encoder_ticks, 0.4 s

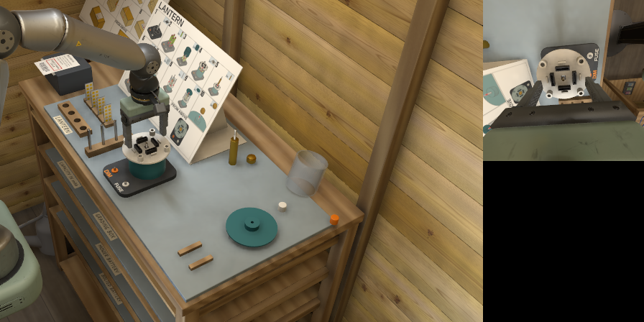R joints -23 15 -16 110 5 56 94, 486 71 131, 0 0 -100, -100 0 0, 86. Torso joints 516. Camera -62 -975 1100, 48 58 -66, 81 -58 8
1787,2218,1862,3295,2107,2686,3123,86,516

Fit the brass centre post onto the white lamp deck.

1826,2218,1858,3185,2148,2799,3071,31,516
